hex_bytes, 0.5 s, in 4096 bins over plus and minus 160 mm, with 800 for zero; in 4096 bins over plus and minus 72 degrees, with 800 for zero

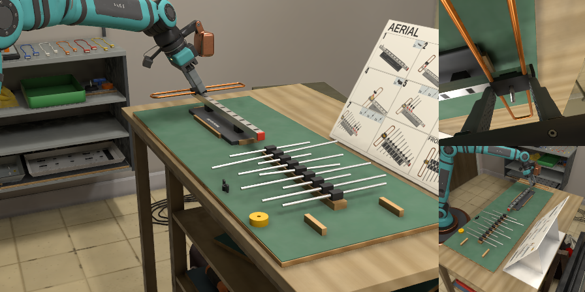R -72 425 1639, 44 88 18, -38 0 92, 47. Base. Camera 502, -1 35 94, 100 3 0

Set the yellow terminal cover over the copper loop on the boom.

7A180174D8008008006F0800800800
